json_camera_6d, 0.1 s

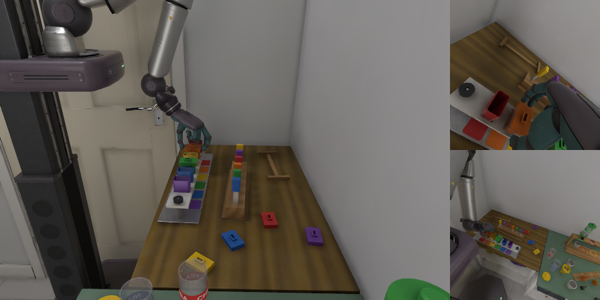R -109 -15 972, -1 92 40, 100 3 -5, 61, tips 15 9 124, 24 84 125, 6 85 125, -10 41 63, -21 40 56. Camera 493, 1 -91 -42
{"arm": {"position": [-0.109, -0.015, 0.972], "rotation": [0.060, -0.401, 0.914, 0.998, 0.034, -0.051], "gripper": 0.061, "thumb": [0.015, 0.009, 0.124], "index": [0.024, 0.084, 0.125], "middle": [0.006, 0.085, 0.125], "ring": [-0.010, 0.041, 0.063], "little": [-0.021, 0.040, 0.056]}}

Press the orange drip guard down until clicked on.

{"arm": {"position": [-0.107, -0.029, 0.965], "rotation": [0.060, -0.407, 0.911, 0.998, 0.033, -0.051], "gripper": 0.052, "thumb": [0.015, 0.016, 0.124], "index": [0.024, 0.078, 0.125], "middle": [0.006, 0.079, 0.125], "ring": [-0.010, 0.041, 0.066], "little": [-0.021, 0.039, 0.060]}}
